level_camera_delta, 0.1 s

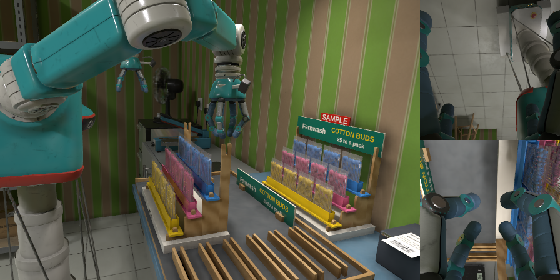R 44 125 677, 2 100 -8, -91 5 41, 31, tips 0 -22 123, 23 0 123, 0 23 123, -23 0 123. L -318 51 1184, 0 100 0, 90 0 -44, 126, tips 0 73 123, 73 0 123, 0 -73 123, -73 0 123. Base. Camera 372, 1 21 98, 100 -3 0

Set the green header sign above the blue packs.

R530535530503500500501t500499500i501500499m500501500r499500500 L500500499 B500500500
